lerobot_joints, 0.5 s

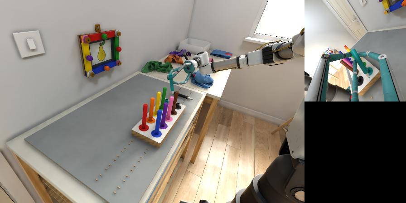R joints 11 70 -35 75 -20 75 -137, 491 -334 176, 25 95 -20, 29 -27 -92, 22, tips 0 -17 199, 16 9 199, -15 7 198. Torso joints 368. Base. Camera 234 390 529, 37 -75 -56, -86 -50 9
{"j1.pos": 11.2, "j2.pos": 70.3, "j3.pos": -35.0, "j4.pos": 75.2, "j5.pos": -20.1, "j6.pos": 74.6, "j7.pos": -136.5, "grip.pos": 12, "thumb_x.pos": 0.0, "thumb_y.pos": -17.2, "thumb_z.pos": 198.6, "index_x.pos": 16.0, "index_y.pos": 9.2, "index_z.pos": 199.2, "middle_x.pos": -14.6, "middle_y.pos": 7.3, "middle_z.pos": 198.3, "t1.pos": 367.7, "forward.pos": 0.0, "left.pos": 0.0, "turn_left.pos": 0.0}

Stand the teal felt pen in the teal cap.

{"j1.pos": 8.7, "j2.pos": 64.0, "j3.pos": -31.7, "j4.pos": 74.7, "j5.pos": -17.3, "j6.pos": 79.8, "j7.pos": -148.8, "grip.pos": 4, "thumb_x.pos": 0.0, "thumb_y.pos": -16.3, "thumb_z.pos": 197.7, "index_x.pos": 11.6, "index_y.pos": 6.3, "index_z.pos": 197.4, "middle_x.pos": -11.1, "middle_y.pos": 6.6, "middle_z.pos": 197.4, "t1.pos": 367.7, "forward.pos": 0.0, "left.pos": 0.0, "turn_left.pos": 0.0}
